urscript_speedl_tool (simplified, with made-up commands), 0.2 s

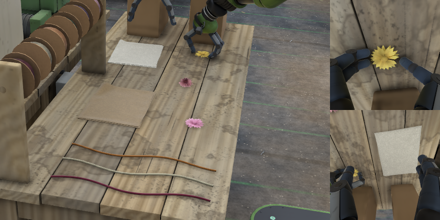R -11 629 1784, 0 100 0, -98 0 19, 126, tips 0 -75 146, 12 74 147, -12 74 147. L 177 776 1848, 0 100 0, -90 0 44, 56, tips 0 37 134, 12 -36 135, -12 -36 136. Camera 781, 3 48 88, 100 -5 0

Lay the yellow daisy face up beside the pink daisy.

right: speedl(in_tool([-0.002, 0.001, 0.001, 0.00, 0.00, 0.00]), a=5)
right: rq_move(0)
right: set_thumb([0.000, 0.000, 0.000])
right: set_index([0.000, 0.000, 0.000])
right: set_middle([0.000, 0.000, 0.000])
left: speedl(in_tool([-0.001, 0.001, 0.001, 0.00, 0.00, 0.00]), a=5)
left: rq_move(141)
left: set_thumb([0.000, 0.000, 0.000])
left: set_index([0.000, 0.000, 0.000])
left: set_middle([0.000, 0.000, 0.000])
